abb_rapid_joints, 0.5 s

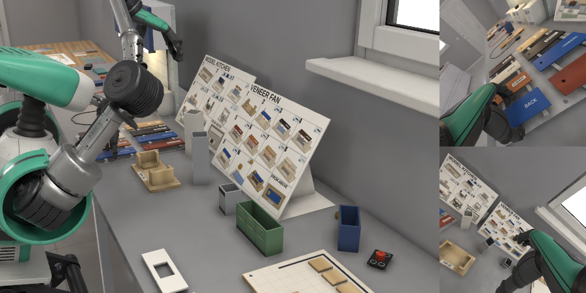R joints 149 8 -70 73 -89 113 -113, 428 49 405, 0 0 -100, 100 0 0, 96, tips 15 -12 123, 21 106 124, 4 106 125, -13 107 122, -28 104 102. L joints 17 117 -6 138 79 -94 136, 369 399 22, 1 1 -100, -3 -100 -1, 60, tips 15 -9 124, 24 -84 125, 6 -85 125, -10 -40 66, -21 -39 60. Torso joints 149. Base. Camera 16 -1181 685, 40 83 -38, 90 -44 -1
T_ROB_R: MoveAbsJ [148.9,7.7,-69.5,73.2,-88.9,112.7,-112.9], vmax, fine, tool0;
T_ROB_R: g_MoveTo 96.0;
T_ROB_R: Set_thumb [14.9,-12.0,123.1];
T_ROB_R: Set_index [21.1,105.6,124.2];
T_ROB_R: Set_middle [3.9,106.3,125.3];
T_ROB_R: Set_ring [-12.6,106.7,121.6];
T_ROB_R: Set_little [-28.2,104.4,102.2];
T_ROB_L: MoveAbsJ [17.2,117.1,-6.3,138.5,79.1,-93.9,136.4], vmax, fine, tool0;
T_ROB_L: g_MoveTo 60.3;
T_ROB_L: Set_thumb [15.0,-9.3,124.3];
T_ROB_L: Set_index [23.8,-84.5,125.4];
T_ROB_L: Set_middle [6.3,-84.7,125.3];
T_ROB_L: Set_ring [-9.6,-40.4,66.2];
T_ROB_L: Set_little [-21.4,-39.0,60.1];
Set_torso [149.3];
Set_base [0.0,0.0,0.0];

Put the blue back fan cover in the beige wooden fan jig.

T_ROB_R: MoveAbsJ [148.9,7.7,-69.5,73.3,-88.8,112.7,-112.9], vmax, fine, tool0;
T_ROB_L: MoveAbsJ [19.1,117.5,-6.5,138.5,80.1,-94.3,135.0], vmax, fine, tool0;
T_ROB_L: g_MoveTo 29.8;
T_ROB_L: Set_thumb [18.0,-49.2,115.5];
T_ROB_L: Set_index [21.9,-62.7,122.5];
T_ROB_L: Set_middle [5.3,-63.9,120.6];
T_ROB_L: Set_ring [-9.6,-40.4,63.2];
T_ROB_L: Set_little [-20.4,-39.0,56.9];
Set_base [0.1,0.0,0.0];
